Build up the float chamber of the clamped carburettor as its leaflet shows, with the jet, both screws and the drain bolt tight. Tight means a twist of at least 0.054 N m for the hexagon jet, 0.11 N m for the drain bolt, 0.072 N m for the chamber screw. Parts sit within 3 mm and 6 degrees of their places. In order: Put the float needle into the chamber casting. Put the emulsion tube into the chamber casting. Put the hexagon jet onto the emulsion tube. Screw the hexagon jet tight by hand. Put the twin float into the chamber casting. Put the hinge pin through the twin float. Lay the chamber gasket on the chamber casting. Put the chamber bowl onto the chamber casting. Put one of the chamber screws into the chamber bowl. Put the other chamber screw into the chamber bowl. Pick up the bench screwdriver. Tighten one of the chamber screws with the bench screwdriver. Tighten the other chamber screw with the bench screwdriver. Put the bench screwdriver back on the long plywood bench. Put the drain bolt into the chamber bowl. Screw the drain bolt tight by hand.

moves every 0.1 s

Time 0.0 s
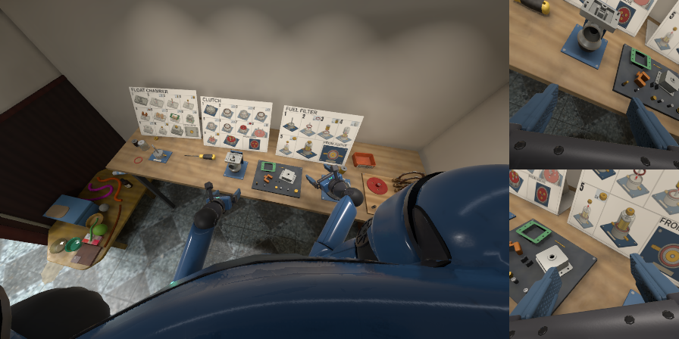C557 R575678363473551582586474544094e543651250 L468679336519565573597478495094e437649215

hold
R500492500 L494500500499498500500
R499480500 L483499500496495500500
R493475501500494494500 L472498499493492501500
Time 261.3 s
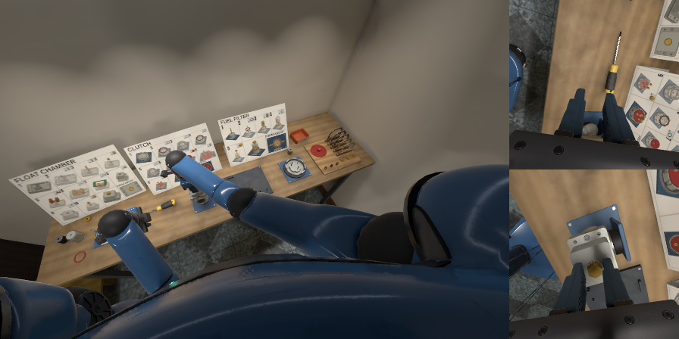C557 R426685343500600500474500597026e491618297 L387673300476593528461464585026e448651228

R500500500500458500500
R500500500500455500500
R500500500500454500500
R500499500500454500500
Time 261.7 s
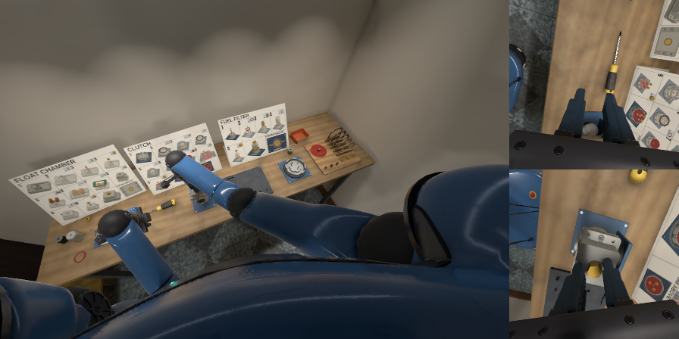C557 R426685343500600500420500560026e490618297 L387673300476593528461464585026e448651228

R501500500500465500500
R501500500500483500500
hold
hold
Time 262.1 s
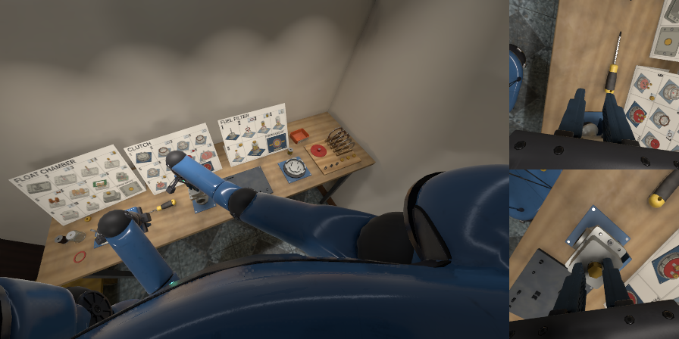C557 R426685343500600500405500531026e491618297 L387673300476593528461464585026e448651228

R500499500500501500474
hold
hold
hold
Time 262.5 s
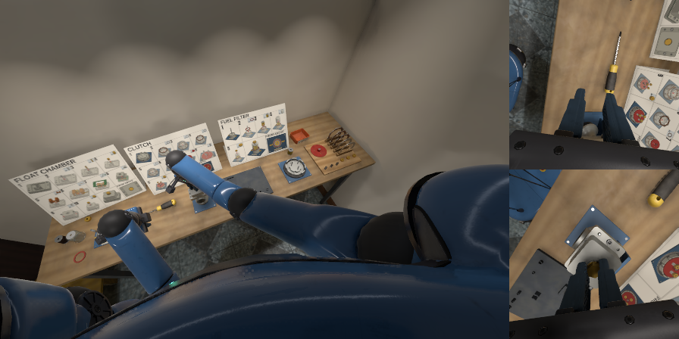C557 R426685343500600500405500532016e491618297 L387673300477593528461464585026e448651228

hold
hold
R501500499499503500500
R501500499499516500500
R501500500500530500500
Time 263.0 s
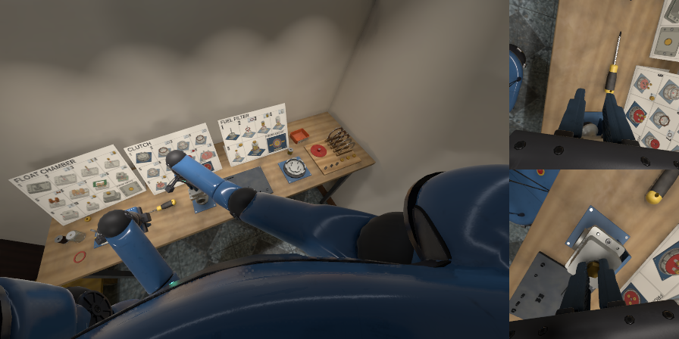C557 R426685343500600500409500542016e491618297 L387673300477593528461464585026e448651228

R501500500500530500500
R501500500500523500500
R501500500500520500500
R501500500500520500500
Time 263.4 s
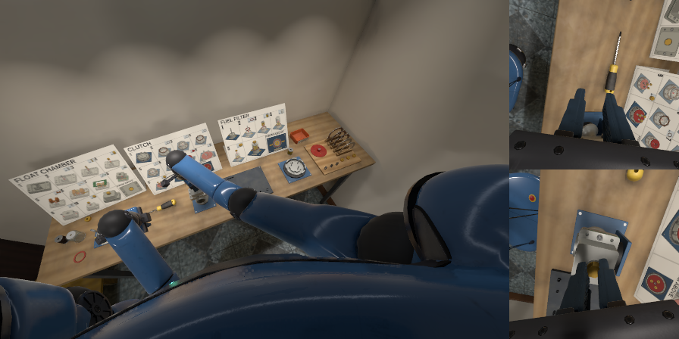C557 R426685343500600500431500573016e491618297 L387673300477593528461464585026e448651228

R501500499500520500500
R500500499500519500500
R500500499500512500500
hold
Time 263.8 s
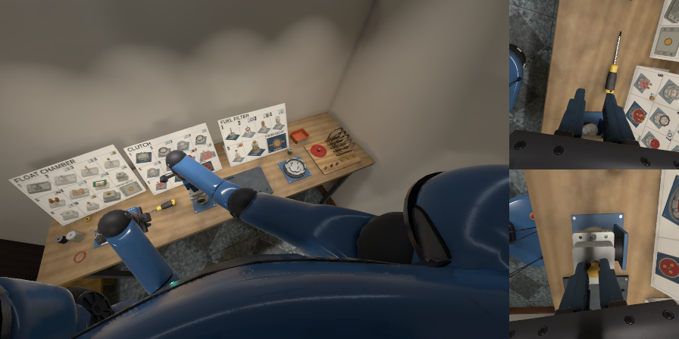C557 R426685343500600500451500587017e491618297 L387673300476593528461464585026e448651228

hold
R501500500499501500514
R501500500499501500509
hold
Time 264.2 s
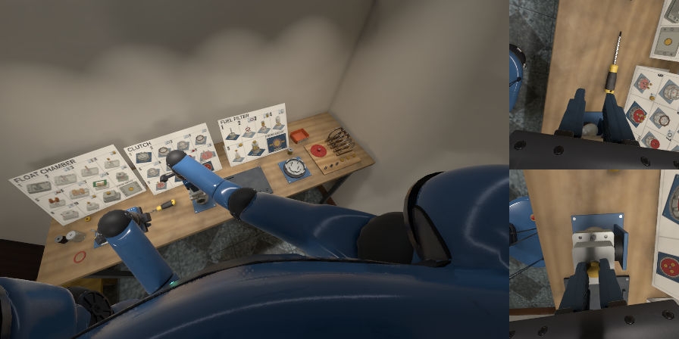C557 R426685343499600500451500587017e491618297 L387673300477593528461464585026e448651228

hold
hold
hold
hold
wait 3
